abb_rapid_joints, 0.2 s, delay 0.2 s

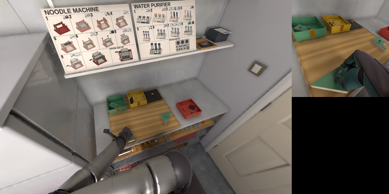R joints -90 74 -47 126 -14 -8 146, 412 166 900, 32 25 -91, 61 -79 0, 1, tips 15 34 124, 16 57 126, 6 44 69, -10 41 61, -21 40 55. Torso joints 813. Base. Camera 15 129 1697, 63 -23 -74, -34 -94 0
MoveAbsJ [-90.4,73.6,-47.0,126.0,-13.7,-7.7,145.7], vmax, fine, tool0;
g_MoveTo 1.2;
Set_thumb [14.8,34.0,124.5];
Set_index [16.3,57.0,126.0];
Set_middle [6.3,43.5,68.9];
Set_ring [-10.1,41.2,60.8];
Set_little [-21.5,40.2,55.3];
Set_torso [812.7];
Set_base [0.0,0.0,0.0];

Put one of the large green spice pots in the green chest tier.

MoveAbsJ [-71.7,65.5,-47.8,113.7,-22.2,-2.4,135.1], vmax, fine, tool0;
g_MoveTo 0.0;
Set_thumb [15.3,39.1,123.0];
Set_index [17.0,51.9,124.5];
Set_middle [6.2,43.4,68.7];
Set_ring [-10.2,41.3,60.4];
Set_little [-21.1,40.3,55.4];
Set_base [-0.2,0.2,0.0];
